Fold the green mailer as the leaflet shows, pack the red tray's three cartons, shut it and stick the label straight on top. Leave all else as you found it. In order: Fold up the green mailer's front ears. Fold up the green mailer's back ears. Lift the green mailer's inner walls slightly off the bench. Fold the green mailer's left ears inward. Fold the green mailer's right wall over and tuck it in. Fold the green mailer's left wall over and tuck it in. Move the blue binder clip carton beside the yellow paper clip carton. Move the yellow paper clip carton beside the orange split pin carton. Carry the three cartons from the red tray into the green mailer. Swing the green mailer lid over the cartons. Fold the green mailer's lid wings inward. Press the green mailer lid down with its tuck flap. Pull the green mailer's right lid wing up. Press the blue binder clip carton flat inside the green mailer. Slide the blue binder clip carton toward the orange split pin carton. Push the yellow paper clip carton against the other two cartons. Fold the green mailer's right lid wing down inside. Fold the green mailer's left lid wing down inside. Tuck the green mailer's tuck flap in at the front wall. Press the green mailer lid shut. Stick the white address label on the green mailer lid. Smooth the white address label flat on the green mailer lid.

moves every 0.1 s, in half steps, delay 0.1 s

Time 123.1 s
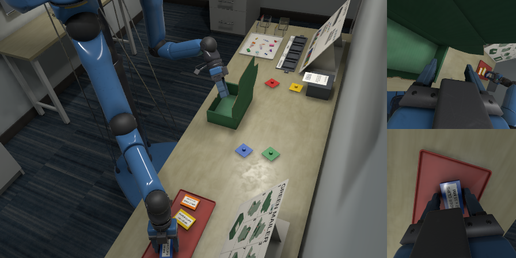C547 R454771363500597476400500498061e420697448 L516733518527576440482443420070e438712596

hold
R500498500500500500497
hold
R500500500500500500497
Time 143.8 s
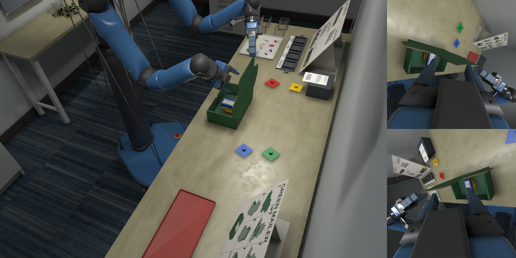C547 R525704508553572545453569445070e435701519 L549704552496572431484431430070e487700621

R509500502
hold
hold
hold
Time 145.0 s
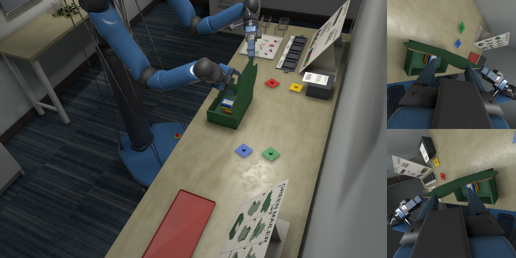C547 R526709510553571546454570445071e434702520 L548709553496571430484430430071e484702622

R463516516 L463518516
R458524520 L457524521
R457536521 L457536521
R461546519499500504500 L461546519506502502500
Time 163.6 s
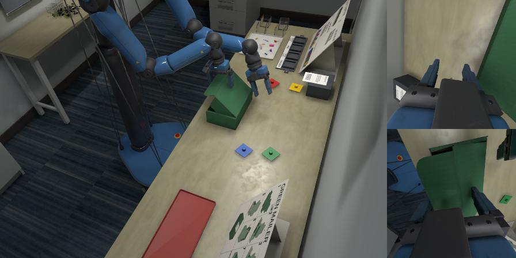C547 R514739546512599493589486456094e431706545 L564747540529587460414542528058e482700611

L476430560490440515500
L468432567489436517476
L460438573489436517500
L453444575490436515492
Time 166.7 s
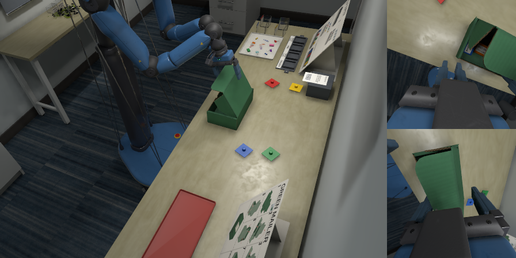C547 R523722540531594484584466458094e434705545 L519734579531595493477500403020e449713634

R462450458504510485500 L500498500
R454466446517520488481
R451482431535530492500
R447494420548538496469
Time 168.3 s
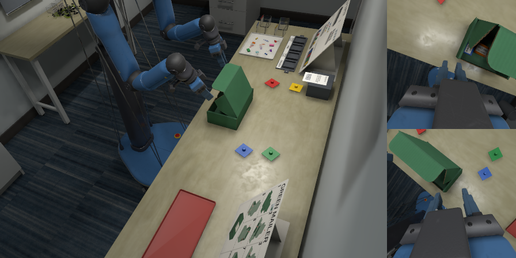C547 R497713503545586525540505408051e418709527 L519733579531595493477500403020e450713634

hold
R501498498
hold
R500500500
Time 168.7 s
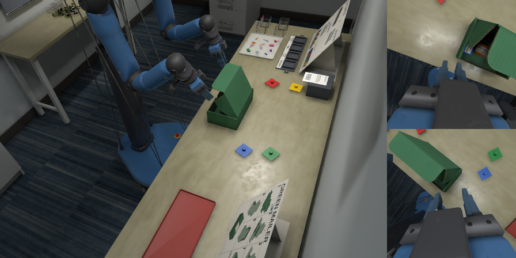C547 R497713502545586524540505408051e418709527 L519733579531595493477500403020e450713634

hold
hold
R503514537499524492497
R507530570496548483494
R504536583494556479500
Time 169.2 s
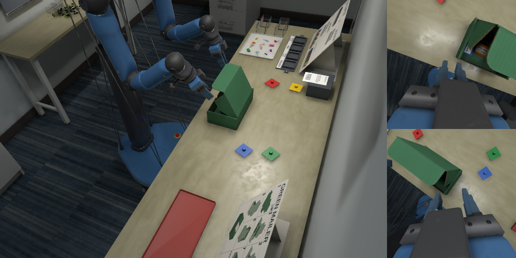C547 R498716507551584518528503404051e414710530 L519734578531595493477500403020e450713634

R500538578492556475492
R498544558490554471500
R500552531488550467500
R505556497488540461500
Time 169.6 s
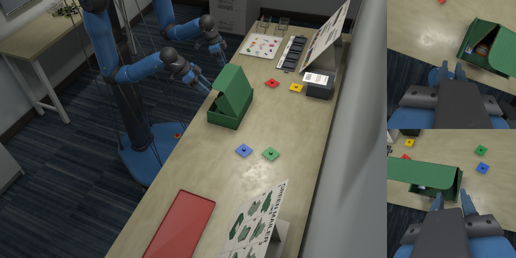C547 R498725522568572487486495401043e389713544 L519733579531595493477500403020e450713634

R512554473486532460500
R519544471490520471500
R526534478496508483500
R521520484496504492500
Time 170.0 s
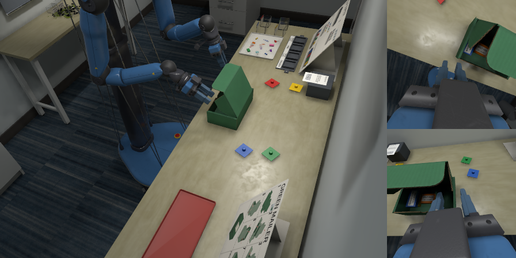C547 R502736518578553467465494407043e376711544 L519733579531595493477500403020e450713634

R510510491
R504504495
hold
hold
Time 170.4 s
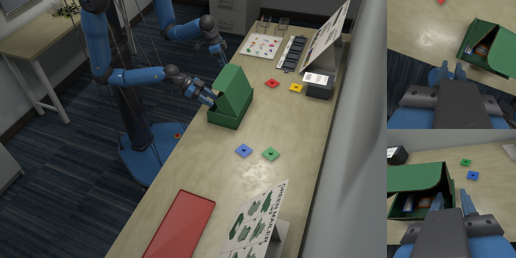C547 R504738516579550466464494407043e378711544 L519733579531595493477500403020e450713634

hold
R518508494504504501487
R533514486506506502477
R530514486
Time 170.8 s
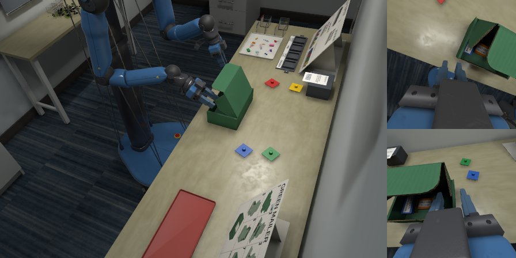C547 R507739515578551465462495408043e380711544 L519733579531595493477500403020e450713634

R518510491502500501463
R507504498
R500500500
hold
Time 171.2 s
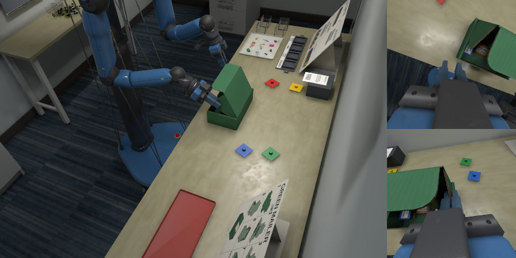C547 R510741513578552465461496408007e385712544 L519733579531595493477500403020e450713634

hold
R501498498502500504497 L500500500
R505494497504500508500
R512488495507502516500
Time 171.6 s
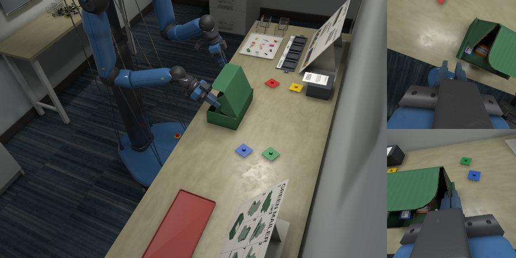C547 R511740513576555466462496408006e387712544 L519733579531595493477500403020e449713634

R518484491511502522500 L500500500500502500503
R522482489514500527500 L501502496503512500500
R525482489514500530500 L499502492507526498510
R525482489516500531500 L499504486513546497500
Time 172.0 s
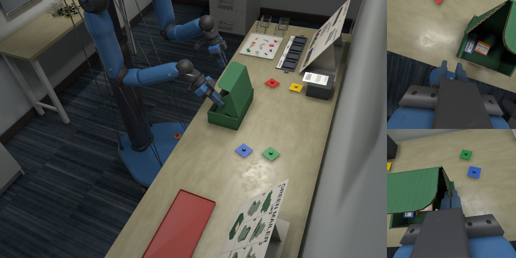C547 R514737511565570471462497408006e397713542 L519734578531595492470502404029e450713634

R525486489516500531500 L500506482515558497508
R524488486514500530500 L500506482517564498500
R523488488514502527500 L498506480518564497507
R522490489512502523500 L498508480517564496500
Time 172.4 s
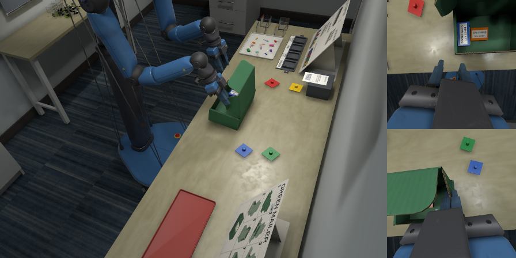C547 R520734508547586480463499407006e416710538 L519735574529595490432513428044e451712632

R518492491509500520500 L500508482515564497507
R514496493507500516500 L498506483517564498500
R509498495505502512500 L497504482517564496507
R504498498 L497506482517566496500
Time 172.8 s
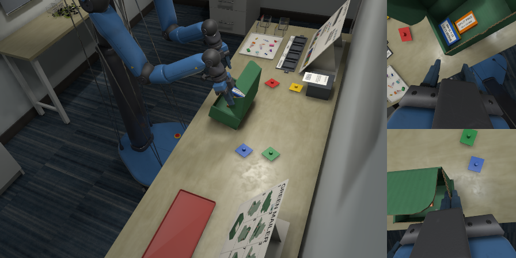C547 R524733506533593486462500407006e432705533 L519737569526596489405523477059e453712630

L498506483517564498508
R500498500500500500500 L500506482517562498500
L501508480515560497508
R500500500 L508516478513550500500
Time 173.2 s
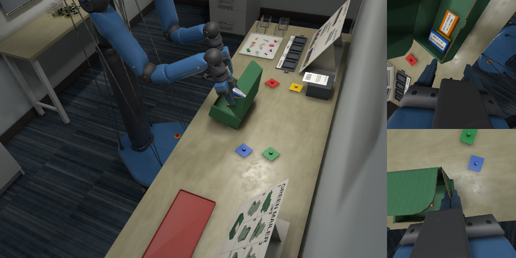C547 R524733506532594487462500407006e432705533 L518738566523597489405524521074e455711627

L519522474512534505509
L530530470509518510500
L537536465507506514510
L537538468505500512500
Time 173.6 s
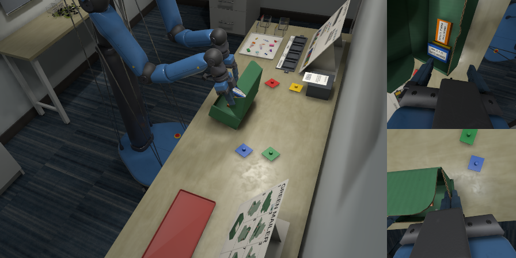C547 R524733506533594487462500408006e432705533 L525745559514599494411515543094e464708618

L533532473504500511500
L522520482504500508500
L510510491
hold
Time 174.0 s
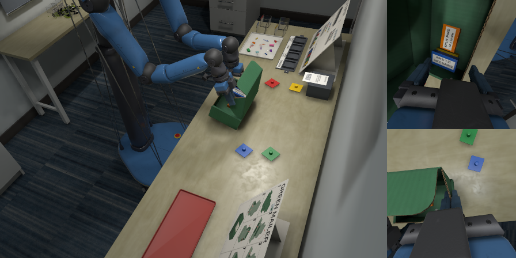C547 R524733506532594487462500408006e432705533 L530750554507600497410508544094e470705613

hold
hold
L500500500
L500494500
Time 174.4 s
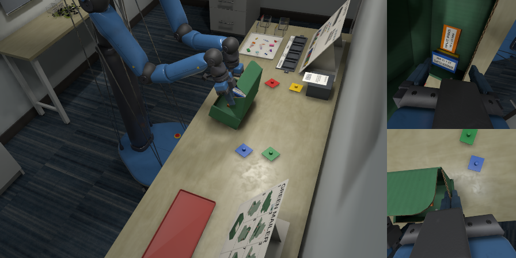C547 R524733506533594487462500408006e432705533 L530751554508600496410508544094e470705613

L497470503497502495500
L494448508495504491460
L494460508498504493460
L497486503500502497460
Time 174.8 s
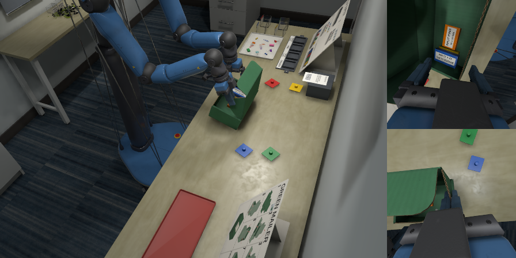C547 R524733506532594487462500408006e432705533 L529743555512599494412514545094e468706614

hold
hold
L501500498500500500460
L500498500500500500460
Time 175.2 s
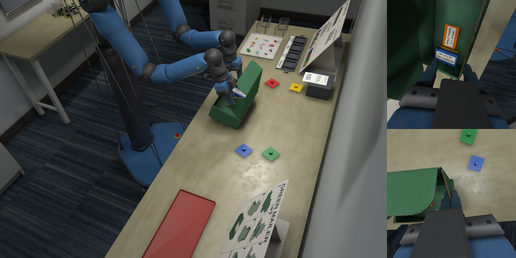C547 R524733506532594487462500408006e432705533 L529743555512599494412514546057e468706614

L499498502500500500470
hold
hold
L503506500
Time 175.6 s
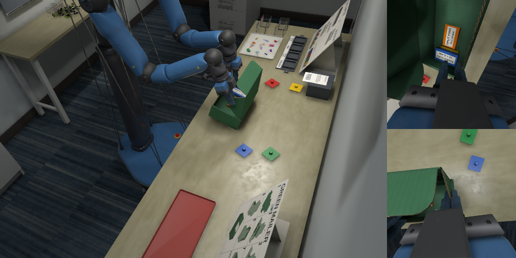C547 R524733507532594487462500408006e432705533 L529743555512599494412514546020e468706614

L507532498
L510556498
L508562499
L507556498
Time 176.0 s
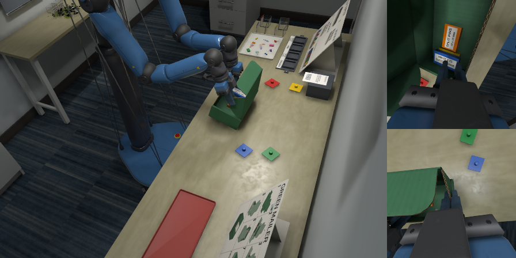C547 R524733506532594487462500408006e432705533 L531753555512599494412513546020e468706615

L507546498
L507538498
L505534497
R501502498500500503500 L505532497
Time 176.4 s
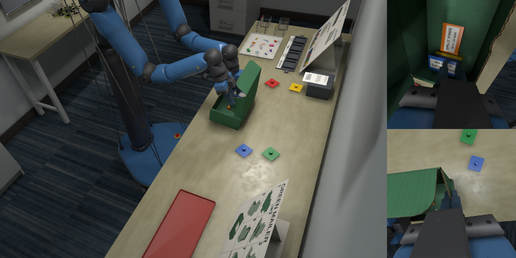C547 R524733507533594487462500407006e432705533 L532761554512599494412514546020e468706615

R507500495505500509500 L504520498
R515498492509500518500 L503508500
R524496486512500526500
R532496483516502531500
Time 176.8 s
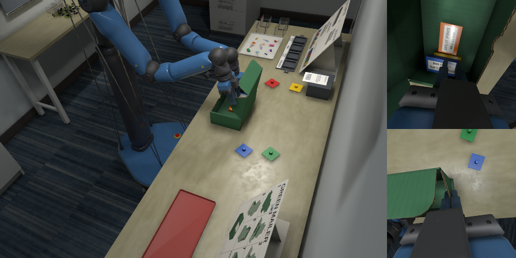C547 R526731505521597493463501407006e442700530 L532764554512599494412514545019e469706614

R537498481517502532500
R537502481517500532500
R532506483516500531500
R526508485512500526500
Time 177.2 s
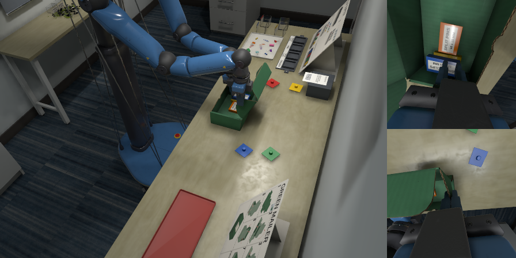C547 R533730502499600504462504408006e457687524 L532764554512599494412514545020e469706614

R519508490509500518500
R511508493504500511500
R507508495
hold
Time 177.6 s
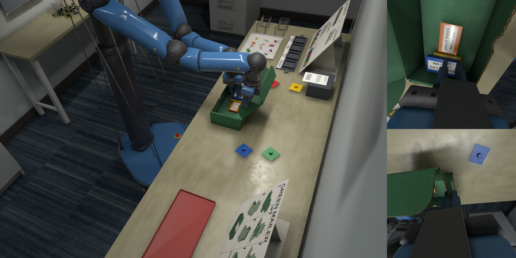C547 R536730500486598511462504408006e469671519 L532764554512599494412513545020e469706614

hold
R501508498498502499500
R495508503493502489500
R485506508488500480500
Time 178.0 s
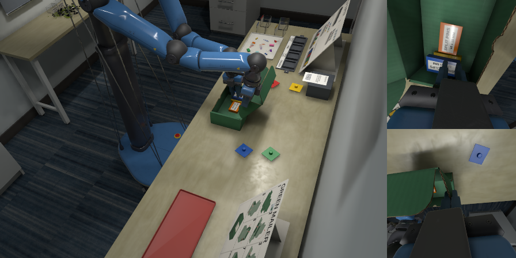C547 R536730500487599510461504408006e469672519 L532764554512599494412514545020e469706614

R474506512485500472500
R469508516484502469500
R469510516483502470500
R473512514485500474500
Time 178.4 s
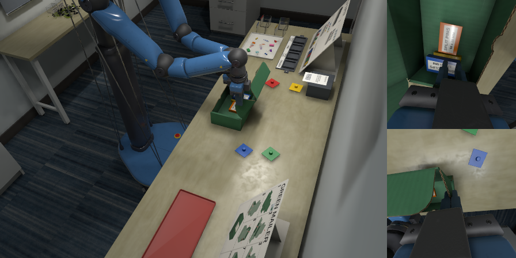C547 R530730503509600499462503408006e454690525 L532764554512599494412514546019e469706614

R481510510490500481500
R486508507493500489500
hold
hold
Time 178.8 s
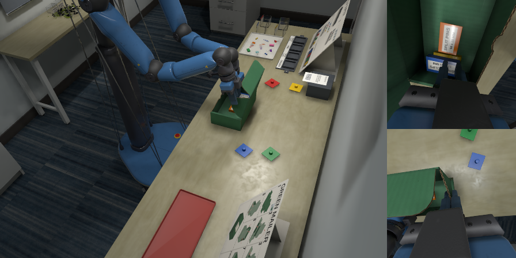C547 R526731505523597492462501407006e441700530 L532764554512599494412514546019e469706614

hold
L504498498500496503520
L508488496502494504538
L514488493502496504500
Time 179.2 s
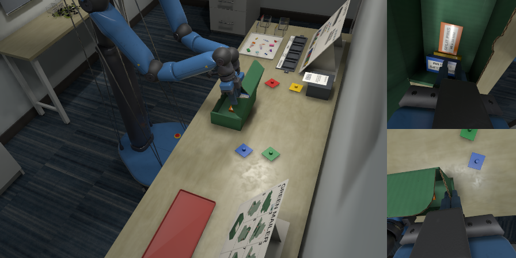C547 R526731505522597492462501407006e441700530 L533763554511599495411512544020e470705614

L514496493502498504540
L512498495502500504540
L512498495502500504540
L512500495502500504533
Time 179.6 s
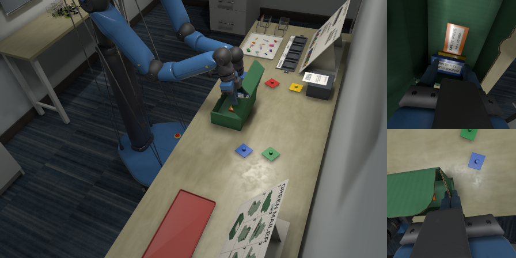C547 R527731505522597492462501407006e441700530 L536762553508600496410509543068e473703611

L511500493
hold
hold
hold
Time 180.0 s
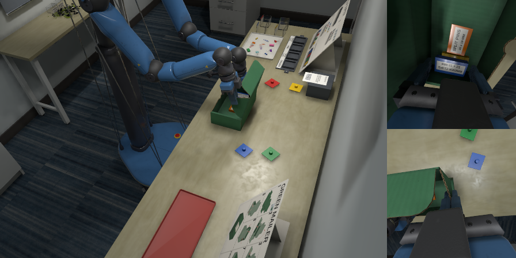C547 R527731505522597492462501407006e441700530 L538762552507600497410507543094e476701609

L504510498
L507520495
L505526497
L501524498
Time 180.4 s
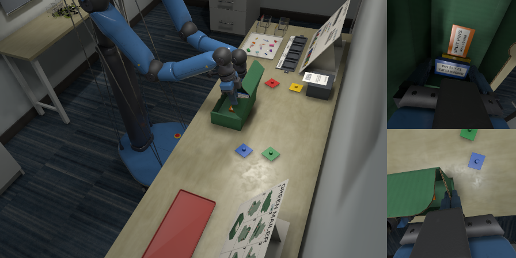C547 R527731505522597492462501407006e441700530 L538765551507600497410507543094e477701608

L500514500
L500504500
hold
L500500500500500500497
hold
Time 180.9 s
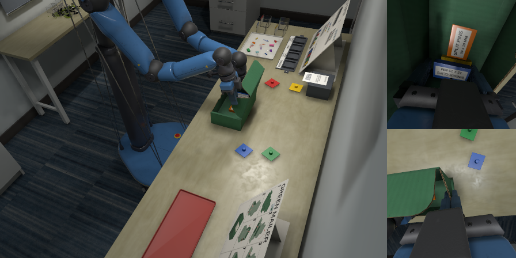C547 R527731505522597492462501407006e441700530 L538768551507600497410507543094e477701608

hold
L501500498500500500497
hold
L500500500500500500497
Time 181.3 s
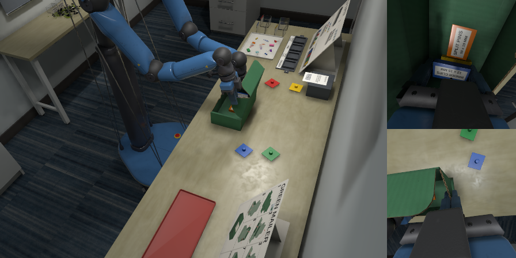C547 R527731505522597492462501407006e441700530 L538768551507600497410507543088e477701608

hold
L500500500502500501497
hold
L501502498500500500500
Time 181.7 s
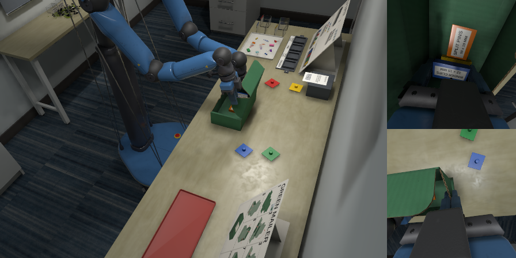C547 R527731505522597492462501407006e441700530 L538768551506600497410507543085e477701608

L500500497
L492500485
L481498469
L476498460
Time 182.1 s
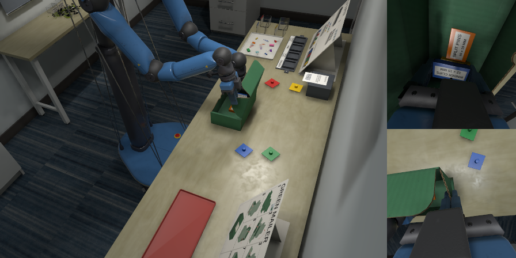C547 R527731505522597492462501407006e441700530 L536768548506600497410507543084e477700606

L475500458
L477502462
L483500468
L488500477
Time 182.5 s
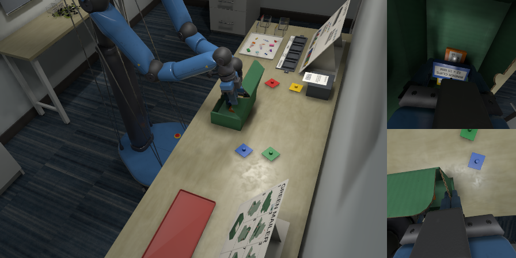C547 R527731505522597492462501407006e441700530 L531768539506600497410507543084e476698601

L492502485
L496502492
hold
hold
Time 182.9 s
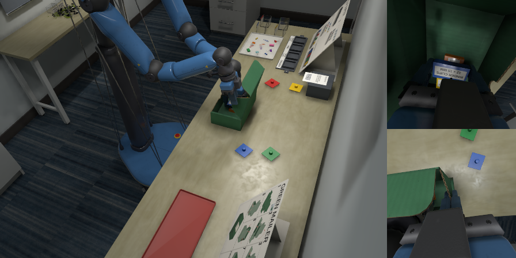C547 R527731505522597492462501407006e441700530 L530768537506600497410507543084e476697600

hold
L500500500500498500500
L500502500500496500510
hold
hold
